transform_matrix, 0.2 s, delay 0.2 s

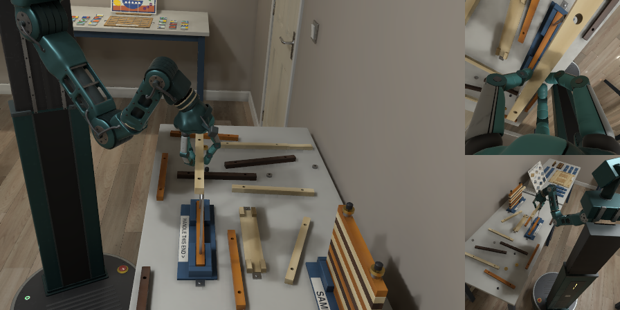R 470 279 274, 2 5 -100, -40 -91 -5, 19, tips 0 -27 153, 11 7 149, -11 6 148. Base. Camera 1375 -131 864, -75 43 -50, 47 88 6
matrix: 0.915 -0.404 0.016 0.470 -0.404 -0.914 0.046 0.279 -0.004 -0.048 -0.999 0.274; gripper: 0.019; thumb: 0.000 -0.027 0.153; index: 0.011 0.007 0.149; middle: -0.011 0.006 0.148
base: 0.000 0.000 0.000

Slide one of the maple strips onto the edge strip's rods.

matrix: 0.915 -0.405 0.004 0.473 -0.404 -0.914 0.044 0.286 -0.014 -0.041 -0.999 0.268; gripper: 0.004; thumb: 0.000 -0.008 0.145; index: 0.006 -0.002 0.144; middle: -0.006 -0.002 0.144
